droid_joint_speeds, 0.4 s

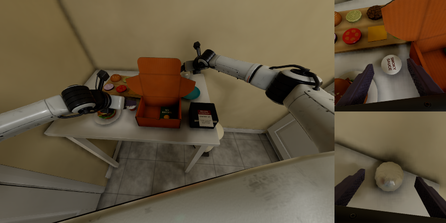R joints 75 36 -83 60 -129 40 40, 778 -302 937, 75 -1 -66, -1 -100 0, 109. L joints 72 43 -83 113 -137 62 54, 564 97 944, 61 -27 -74, -40 -92 0, 73. Torso joints 390. Base. Head -13 52. Camera 144 -17 1353, 61 -14 -78, -22 -97 0

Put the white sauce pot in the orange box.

[0.00, 0.00, 0.00, 0.00, 0.00, 0.00, 0.00, 0.15, -0.01, 0.00, -0.01, -0.01, -0.01, -0.01, -0.02, 0.43, 0.000, 0.000, 0.000, 0.000, 0.00, 0.00]
